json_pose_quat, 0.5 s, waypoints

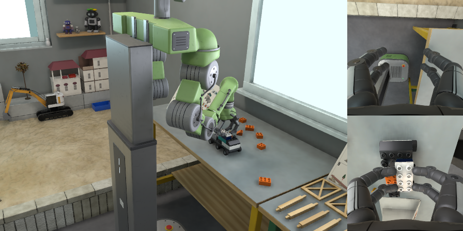R 363 -32 85, 1 0 -100, -100 3 -1, 26, tips 18 -22 129, 18 20 128, -18 20 128, -18 -22 128. L 146 593 59, 0 0 -100, 100 2 0, 72, tips 18 44 147, 18 -44 146, -18 -43 147, -18 43 147. Base. Camera -559 -1125 798, 46 79 -40, 87 -49 2
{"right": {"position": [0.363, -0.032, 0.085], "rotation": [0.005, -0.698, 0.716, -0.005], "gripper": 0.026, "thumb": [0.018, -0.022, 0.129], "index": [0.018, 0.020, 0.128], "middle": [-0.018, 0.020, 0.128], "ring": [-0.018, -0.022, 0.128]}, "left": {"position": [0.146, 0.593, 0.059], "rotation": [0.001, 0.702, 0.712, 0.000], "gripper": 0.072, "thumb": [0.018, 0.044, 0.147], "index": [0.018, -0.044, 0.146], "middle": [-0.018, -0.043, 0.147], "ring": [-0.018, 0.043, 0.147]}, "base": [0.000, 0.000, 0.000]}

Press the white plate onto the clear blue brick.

{"right": {"position": [0.359, -0.034, 0.071], "rotation": [-0.003, -0.698, 0.716, 0.000], "gripper": 0.012, "thumb": [0.018, -0.014, 0.126], "index": [0.018, 0.010, 0.125], "middle": [-0.018, 0.010, 0.125], "ring": [-0.018, -0.011, 0.125]}, "left": {"position": [0.147, 0.593, 0.059], "middle": [-0.018, -0.044, 0.147], "ring": [-0.018, 0.044, 0.147]}}
